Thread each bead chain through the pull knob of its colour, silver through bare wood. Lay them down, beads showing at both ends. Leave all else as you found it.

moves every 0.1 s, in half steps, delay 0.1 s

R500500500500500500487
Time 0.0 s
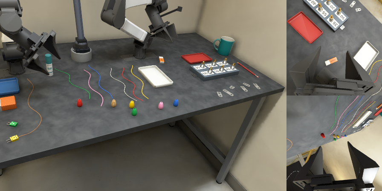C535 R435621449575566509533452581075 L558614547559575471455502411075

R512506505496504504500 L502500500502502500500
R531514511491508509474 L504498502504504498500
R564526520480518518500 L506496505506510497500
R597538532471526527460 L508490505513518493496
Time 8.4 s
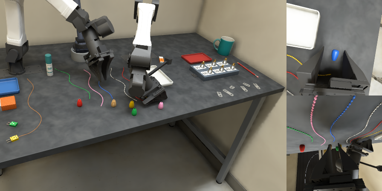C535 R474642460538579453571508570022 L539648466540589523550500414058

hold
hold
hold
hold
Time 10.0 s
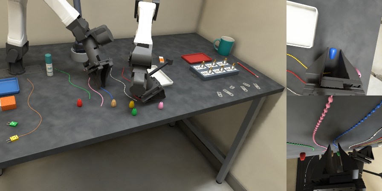C535 R474650459538579453571508570022 L539649465539590521549499413034

hold
hold
hold
hold
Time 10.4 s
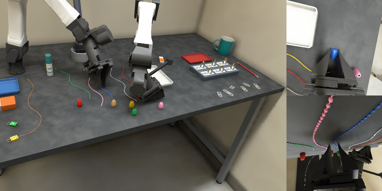C535 R474650460538579452571508570022 L539649465539590521549499413019

hold
hold
hold
R498498502502494498500 L500494498
R498492502502484498500 L500482498
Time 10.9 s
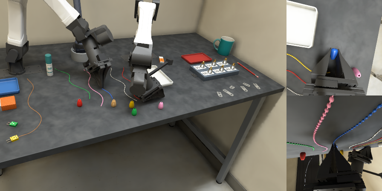C535 R474650459538579453570508571003 L539649464539590521549499413019

R500478504505466494500 L498462498493500513500
R505464507505448490500 L494440497482498524500
R503452508505428486500 L478424500470494539500
R501442510506414484500 L455422508465494549500
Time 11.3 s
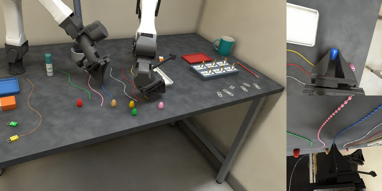C535 R473644461556579474540502591003 L537637464522597510552497415019

R501440510506412482500 L430440515461492554500
R505442507506420482500 L413462522458492556500
R504454504505440486500 L405478525456492558500
R502466502503458490500 L401484529456492560500
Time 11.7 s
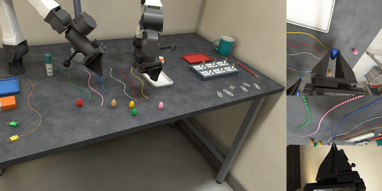C535 R474635462568574504498497600003 L523630468490599487557495418019

R500476502501478494500 L399488528456492560500
R500482500 L399492526456492558500
R502486500 L403492527456492558500
R502490502 L405494525458492558500
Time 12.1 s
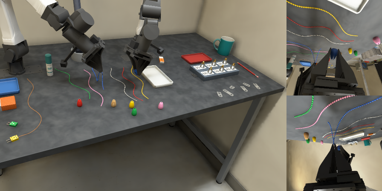C535 R474632462569572510489497599003 L505629473457581461563496422019

R500490500 L404498519458492556500
R498488500 L407504507463494553500
R500482502502496498500 L419512490472496539500
R500476502503496494500 L430518475484500525500
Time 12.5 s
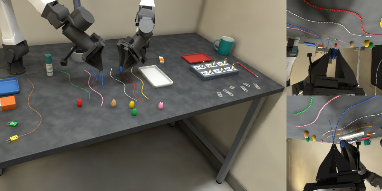C535 R474630462569572511489496599003 L488630475437552442568500426019

R500464502503494490500 L439520466491502513500
R500452502503492488500 L447520463
R502442502504490484500 L459516466500500502500
R502438500504490482500 L469510471
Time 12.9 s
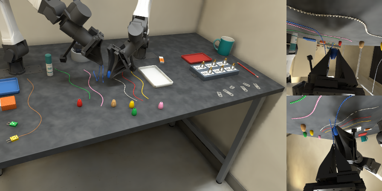C535 R474622462574566515484495599003 L478633469434546441567501426019

R502442500504490484500 L478504478
R500450500503492488500 L484500482
R500464502503494490500 L489498487
R500476502 L493498491
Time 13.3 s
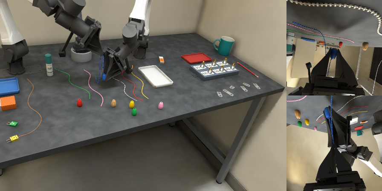C535 R475613462579559520480495598003 L475634466434547441567501426019

hold
hold
R498498502
hold
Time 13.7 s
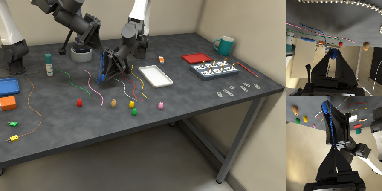C535 R475611462579558520479495598003 L474634465434547441567501425019

R498498502
hold
hold
hold
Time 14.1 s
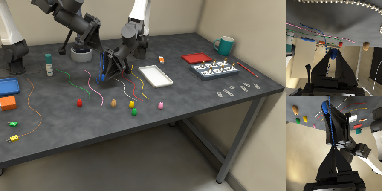C535 R475611462579558520479495598003 L474634465434547441567501425019

hold
hold
hold
hold
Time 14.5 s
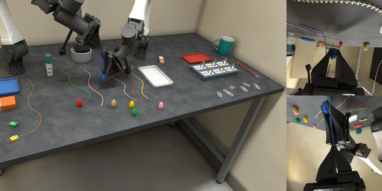C535 R475611462579558520479495598003 L474634465434547441567501425019

hold
hold
hold
hold
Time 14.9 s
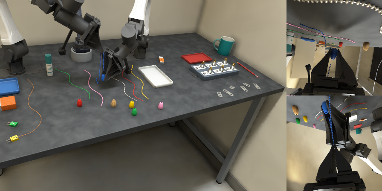C535 R475611462579558520479495598003 L474634465434547441567501425019

hold
hold
hold
hold
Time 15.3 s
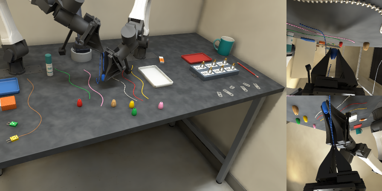C535 R475611462579558520479495598003 L474634465434547441567501425019

hold
hold
hold
hold
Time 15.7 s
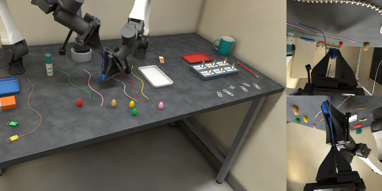C535 R475611462579558520479495598003 L474634465434547441567501425019

hold
hold
hold
hold
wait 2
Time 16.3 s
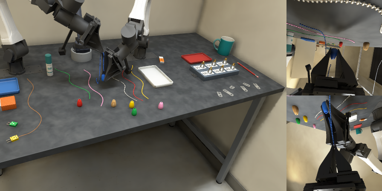C535 R475611462579558520479495598003 L474634465434547441567501425019

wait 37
L500496500
L500492504500500502500
L499488508502500502500
L499490512
